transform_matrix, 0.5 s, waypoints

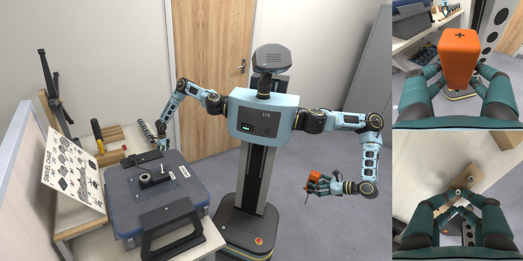R 44 -617 682, 0 0 -100, -100 -9 0, 7, tips 19 -11 131, 19 13 132, -19 6 131, -19 -8 131. L 110 307 815, -21 -89 -40, -97 23 0, 35, tips 18 27 130, 19 -24 130, -19 -25 130, -19 26 131. Base. Camera 1077 141 1635, -77 -37 -52, -43 90 -2
right matrix: 0.094 -0.996 -0.002 0.044 -0.996 -0.094 -0.002 -0.617 0.002 0.002 -1.000 0.682; gripper: 0.007; thumb: 0.019 -0.011 0.131; index: 0.019 0.013 0.132; middle: -0.019 0.006 0.131; ring: -0.019 -0.008 0.131
left matrix: -0.091 -0.974 -0.206 0.110 -0.387 0.226 -0.894 0.307 0.918 -0.001 -0.397 0.815; gripper: 0.035; thumb: 0.018 0.027 0.130; index: 0.019 -0.024 0.130; middle: -0.019 -0.025 0.130; ring: -0.019 0.026 0.131
base: 0.000 0.000 0.000

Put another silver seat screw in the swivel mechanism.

right matrix: 0.270 -0.963 -0.014 0.085 -0.962 -0.270 0.040 -0.602 -0.042 0.002 -0.999 0.804; gripper: 0.000; thumb: 0.019 -0.009 0.131; index: 0.019 0.010 0.131; middle: -0.019 0.005 0.130; ring: -0.019 -0.007 0.130
left matrix: -0.089 -0.974 -0.207 0.110 -0.385 0.226 -0.895 0.307 0.918 0.000 -0.396 0.816; gripper: 0.020; thumb: 0.018 -0.001 0.119; index: 0.023 0.015 0.109; middle: -0.015 0.016 0.106; ring: -0.015 -0.013 0.111
